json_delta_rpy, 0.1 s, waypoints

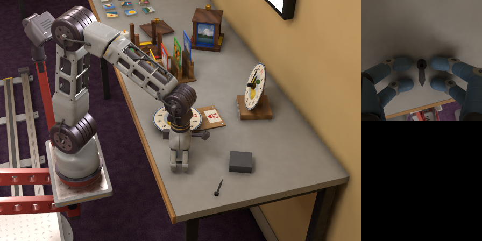R 608 -287 -2, 0 0 -100, -35 -94 0, 26, tips 19 -21 131, 18 21 131, -18 21 131, -18 -21 131. Camera 249 -1426 1132, 23 74 -63, 96 -29 1

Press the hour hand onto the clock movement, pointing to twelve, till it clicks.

{"arm": {"position": {"x": -0.2, "y": 0.2, "z": 0.7}, "rotation": {"roll": -0.2, "pitch": 0.1, "yaw": -0.4}, "grip": 0.13, "thumb": {"thumb_x": 0.0, "thumb_y": 5.0, "thumb_z": 0.0}, "index": {"index_x": 0.0, "index_y": -5.3, "index_z": 0.0}, "middle": {"middle_x": 0.0, "middle_y": -5.1, "middle_z": -0.1}, "ring": {"ring_x": 0.0, "ring_y": 5.2, "ring_z": 0.1}}}
